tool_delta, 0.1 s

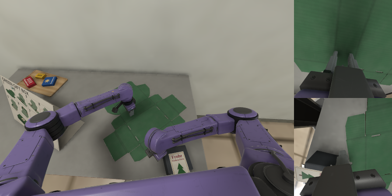R 37 656 131, 0 100 0, -60 0 80, 0. L -113 692 386, 0 100 0, 60 0 -80, 36. Base. Head -7 54. Camera 720, 0 81 58, 100 0 0

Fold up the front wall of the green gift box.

R500499536499500500501 L500500500 B500500500 E500500
